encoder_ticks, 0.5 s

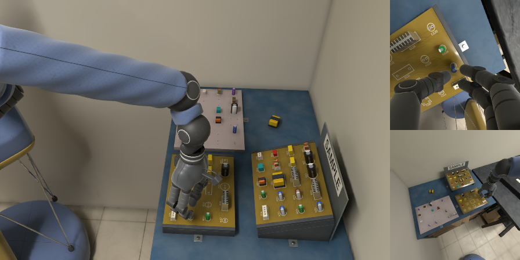R joints 22 136 -53 116 -57 29 -93, 270 -820 71, -7 0 -100, -99 -10 7, 14, tips 0 -19 177, 15 18 178, -15 17 178. Torso joints 548. Base. Camera -195 -1270 928, 55 50 -67, 68 -73 0
2304,3599,1447,3367,1403,2376,995,14,0,-19,177,15,18,178,-15,17,178,548,0,0,2048

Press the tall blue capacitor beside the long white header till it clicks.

2310,3607,1425,3370,1408,2363,982,14,0,-19,177,15,18,178,-15,17,178,548,0,0,2048
